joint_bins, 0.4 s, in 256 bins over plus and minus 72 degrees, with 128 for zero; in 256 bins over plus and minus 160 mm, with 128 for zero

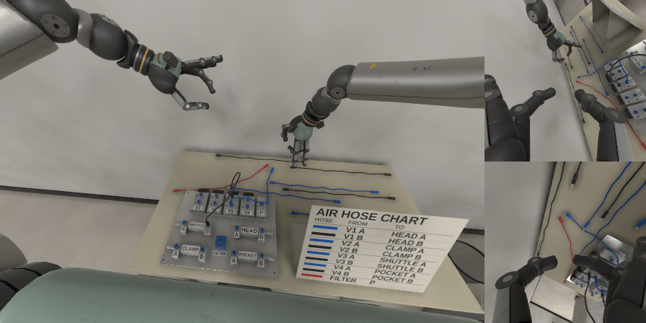R joints 116 29 -126 91 -47 20 -52, 638 -125 1090, 17 27 -95, -85 -44 -28, 22, tips 0 -20 129, 23 103 129, 0 19 131, -23 100 131. L joints 118 63 -97 106 -50 37 122, 563 155 1322, 22 -76 -61, -74 28 -61, 30, tips 0 25 145, 23 -102 129, 0 -23 147, -23 -102 129. Torso joints 830. Base. Head 6 49. Camera 133 10 1553, 65 7 -76, 10 -99 0

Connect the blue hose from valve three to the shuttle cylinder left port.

119 115 126 117 123 121 89 44 128 128 128 128 128 128 128 128 128 128 128 128 128 128 128 128 128 128 128 61 128 128 128 128 128 128 128 128 128 128 128 128 129 128 128 128 128 128
